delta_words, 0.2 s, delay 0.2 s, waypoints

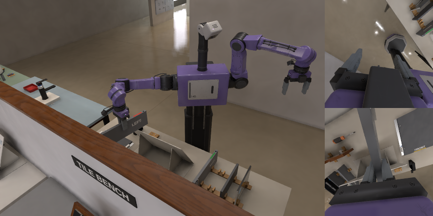R -272 788 996, 0 100 0, -67 0 74, 20. L 676 658 1062, 0 100 0, -100 0 4, 94. Base. Camera 1157, -4 56 83, 100 6 0

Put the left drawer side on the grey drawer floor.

R right 2 up 2 tipaway 0 close 20 L right 2 away 2 tipaway 0 B500500454
